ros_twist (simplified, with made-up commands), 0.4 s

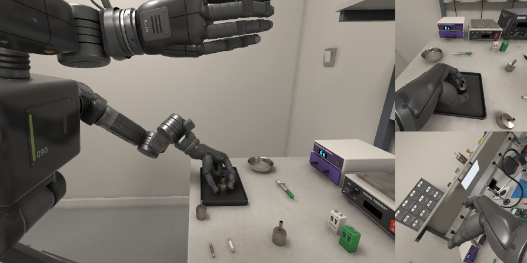R 528 -151 427, 82 56 9, 56 -83 3, 96, tips 15 -12 123, 21 106 124, 4 106 125, -13 107 122, -28 104 102. L 544 13 24, 21 -53 -82, -93 -37 0, 28, tips 15 -26 124, 24 -68 125, 7 -70 125, -10 -43 56, -22 -42 51. Camera 470 -493 351, 1 95 -30, 100 -2 -1

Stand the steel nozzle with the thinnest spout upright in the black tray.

right_twist: {linear: {x: 0.000, y: 0.000, z: 0.000}, angular: {x: 0.00, y: 0.00, z: 0.00}}
right_gripper: {position: 0.096}
right_thumb: {thumb_x: 0.000, thumb_y: 0.000, thumb_z: 0.000}
right_index: {index_x: 0.000, index_y: 0.000, index_z: 0.000}
right_middle: {middle_x: 0.000, middle_y: 0.000, middle_z: 0.000}
right_ring: {ring_x: 0.000, ring_y: 0.000, ring_z: 0.000}
right_little: {little_x: 0.000, little_y: 0.000, little_z: 0.000}
left_twist: {linear: {x: -0.001, y: 0.003, z: 0.009}, angular: {x: 0.00, y: 0.00, z: 0.00}}
left_gripper: {position: 0.038}
left_thumb: {thumb_x: 0.000, thumb_y: 0.012, thumb_z: 0.000}
left_index: {index_x: 0.000, index_y: -0.014, index_z: 0.000}
left_middle: {middle_x: 0.000, middle_y: -0.008, middle_z: 0.000}
left_ring: {ring_x: 0.001, ring_y: 0.011, ring_z: 0.016}
left_little: {little_x: 0.002, little_y: 0.008, little_z: 0.020}
